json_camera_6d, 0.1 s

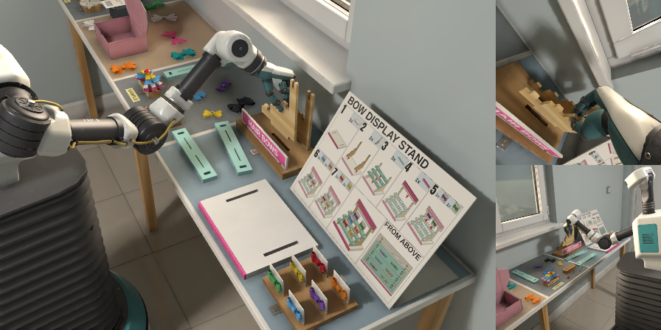R 97 -160 1463, 25 90 36, 85 -38 37, 3, tips 15 37 124, 23 55 125, 7 55 125, -10 42 56, -22 42 51. Base. Camera 1735, 0 -77 -64
{"arm": {"position": [0.097, -0.160, 1.463], "rotation": [-0.473, -0.212, 0.856, 0.846, -0.381, 0.373], "gripper": 0.003, "thumb": [0.015, 0.037, 0.124], "index": [0.023, 0.055, 0.125], "middle": [0.007, 0.055, 0.125], "ring": [-0.010, 0.042, 0.056], "little": [-0.022, 0.042, 0.051]}, "base": [0.000, 0.000, 0.000]}

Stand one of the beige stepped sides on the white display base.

{"arm": {"position": [0.097, -0.173, 1.436], "rotation": [-0.582, -0.169, 0.796, 0.764, -0.448, 0.464], "gripper": 0.000, "thumb": [0.016, 0.050, 0.119], "index": [0.022, 0.049, 0.123], "middle": [0.006, 0.050, 0.122], "ring": [-0.010, 0.044, 0.056], "little": [-0.021, 0.041, 0.052]}, "base": [0.000, 0.000, 0.000]}
